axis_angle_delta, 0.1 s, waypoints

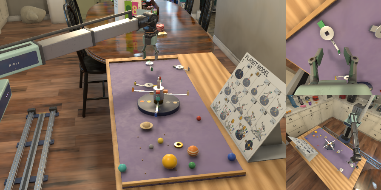R 885 489 74, 0 0 -100, 87 -49 0, 62. Camera 594 -1371 819, 12 88 -47, 99 -14 -2

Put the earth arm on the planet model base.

position: 0.3 4.4 -1.0; rotation: 0.01 0.01 -1.00 1.5
